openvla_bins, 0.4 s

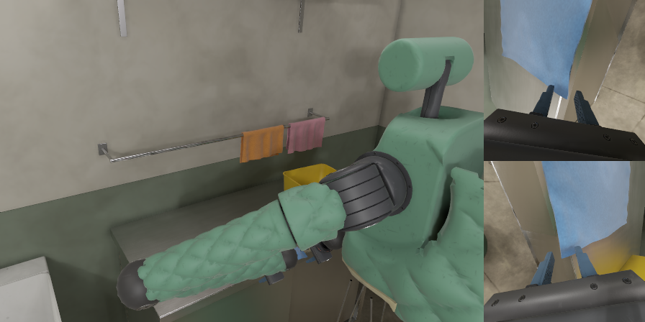R 263 384 1478, -35 51 79, -41 -84 36, 40. L 66 425 1363, -36 51 78, 41 84 -36, 40. Base. Camera 948, 3 -92 -40

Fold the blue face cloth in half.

124 129 135 128 128 128 94 125 129 135 128 128 128 92 128 128 128
